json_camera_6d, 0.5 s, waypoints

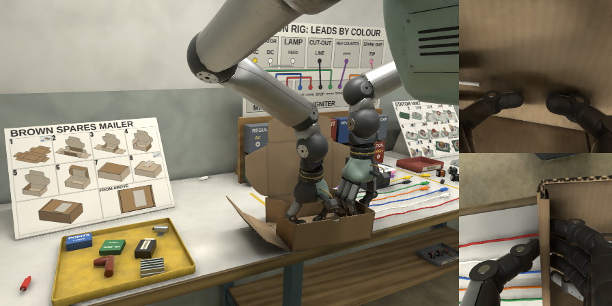R 349 149 859, 6 96 26, -95 14 -28, 3, tips 0 -1 141, 23 21 145, 0 20 144, -23 20 145. L 219 196 879, 7 91 41, -95 19 -26, 21, tips 0 20 127, 23 -100 131, 0 -19 130, -23 -102 130. Base. Camera 416, -1 -97 -25
{"right": {"position": [0.349, 0.149, 0.859], "rotation": [0.305, 0.233, -0.924, -0.950, 0.140, -0.279], "gripper": 0.003, "thumb": [0.000, -0.001, 0.141], "index": [0.023, 0.021, 0.145], "middle": [0.000, 0.020, 0.144], "ring": [-0.023, 0.020, 0.145]}, "left": {"position": [0.219, 0.196, 0.879], "rotation": [0.311, 0.374, -0.874, -0.948, 0.193, -0.255], "gripper": 0.021, "thumb": [0.000, 0.020, 0.127], "index": [0.023, -0.100, 0.131], "middle": [0.000, -0.019, 0.130], "ring": [-0.023, -0.102, 0.130]}, "base": [0.000, 0.000, 0.000]}

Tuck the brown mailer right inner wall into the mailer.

{"right": {"position": [0.350, 0.149, 0.858], "rotation": [0.306, 0.229, -0.924, -0.952, 0.093, -0.292], "gripper": 0.003, "thumb": [0.000, -0.002, 0.141], "index": [0.023, 0.022, 0.145], "middle": [0.000, 0.021, 0.144], "ring": [-0.023, 0.021, 0.145]}, "left": {"position": [0.223, 0.200, 0.881], "rotation": [0.310, 0.371, -0.875, -0.948, 0.187, -0.257], "gripper": 0.024, "thumb": [0.000, 0.022, 0.131], "index": [0.023, -0.113, 0.115], "middle": [0.000, -0.020, 0.130], "ring": [-0.023, -0.103, 0.128]}, "base": [0.000, 0.000, 0.000]}
